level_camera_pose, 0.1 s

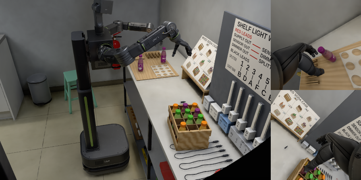R 272 554 1312, 0 100 0, 97 0 22, 81, tips 13 -10 103, 18 89 104, 3 90 105, -11 90 102, -24 88 86. L 212 799 2133, -2 100 -1, -85 -2 -53, 50, tips 12 -8 105, 20 -71 105, 5 -70 105, -9 -34 56, -18 -33 50. Base. Camera 1806, 0 52 85, 100 1 0
R568639578500600500597500522081t500500500i500500500m500500500r500500500l500500500 L553700783498600499415498447050t500500500i500500500m500500500r500500500l500500500 B500500500

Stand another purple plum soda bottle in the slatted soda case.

L565699785500600500415500447050m500501500l501500499
